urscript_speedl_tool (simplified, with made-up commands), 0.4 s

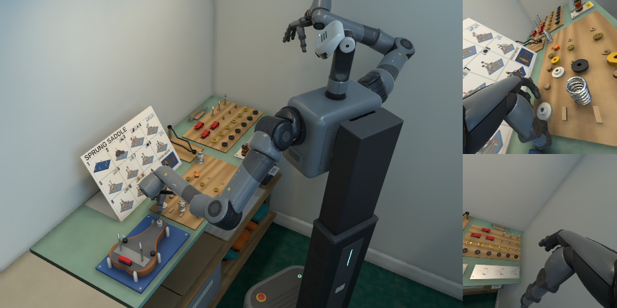R 299 787 1777, 0 100 0, -54 0 84, 96, tips 17 -13 122, 29 106 123, 6 107 125, -18 107 121. L -241 1266 1276, 1 100 0, 7 0 -100, 29, tips 17 -15 108, 27 -78 109, 6 -43 75, -13 -40 67. Base. Camera 1287, 2 62 79, 100 -3 0

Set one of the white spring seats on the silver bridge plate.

right: speedl(in_tool([0.000, 0.000, 0.000, 0.00, 0.00, 0.00]), a=5)
right: rq_move(0)
right: set_thumb([0.000, 0.000, 0.000])
right: set_index([0.000, 0.000, 0.000])
right: set_middle([0.000, 0.000, 0.000])
right: set_ring([0.000, 0.000, 0.000])
left: speedl(in_tool([0.004, 0.000, 0.028, 0.00, 0.00, 0.00]), a=5)
left: rq_move(177)
left: set_thumb([0.000, 0.000, 0.000])
left: set_index([0.000, 0.000, 0.000])
left: set_middle([0.000, 0.000, 0.000])
left: set_ring([0.000, 0.000, 0.000])
set_base([0.000, 0.000, 0.000])
